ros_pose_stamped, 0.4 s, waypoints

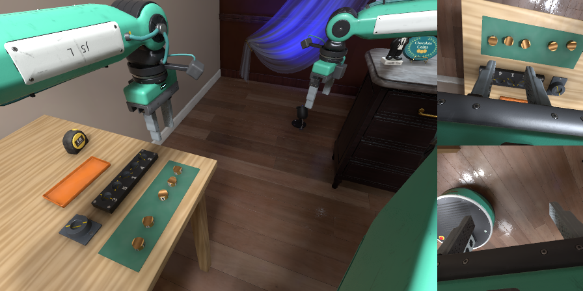R 409 -523 146, 0 0 -100, 0 -100 0, 110. L 562 -44 205, 0 1 -100, -39 92 1, 42. Camera 194 144 502, 53 -52 -67, -71 -70 -1
right_pose: {position: {x: 0.4087, y: -0.5231, z: 0.1459}, orientation: {x: -1.000, y: 0.000, z: 0.001, w: 0.001}}
right_gripper: {position: 0.1100}
left_pose: {position: {x: 0.5623, y: -0.0438, z: 0.2046}, orientation: {x: 0.201, y: -0.979, z: -0.003, w: 0.000}}
left_gripper: {position: 0.0418}

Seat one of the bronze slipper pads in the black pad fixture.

right_pose: {position: {x: 0.4086, y: -0.5231, z: 0.1459}, orientation: {x: -1.000, y: 0.001, z: 0.001, w: 0.001}}
left_pose: {position: {x: 0.5507, y: -0.0026, z: 0.0602}, orientation: {x: 0.427, y: -0.904, z: 0.000, w: -0.001}}
